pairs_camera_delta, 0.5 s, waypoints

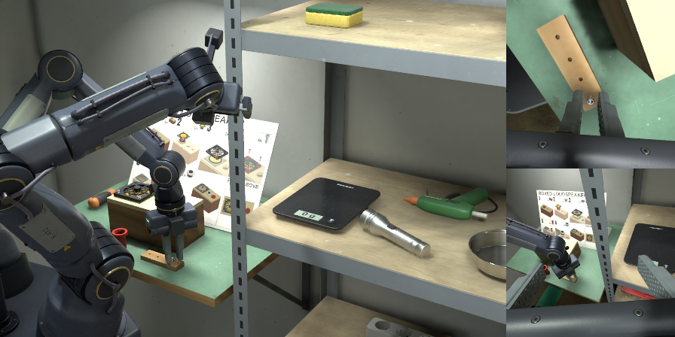R -70 -107 1274, 7 12 99, 99 12 -9, 110. L -187 206 1695, 2 92 38, 90 -18 39, 17. Base. Camera 876, -2 -92 -39

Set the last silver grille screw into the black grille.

R: position x=+0 y=+0 z=+0 rotation rx=+0.0 ry=+0.0 rz=-0.1 | L: position x=+0 y=-3 z=-1 rotation rx=+0.0 ry=+0.1 rz=+0.0 grip=-17 | base forward=+0 left=+0 turn_left=+0.0
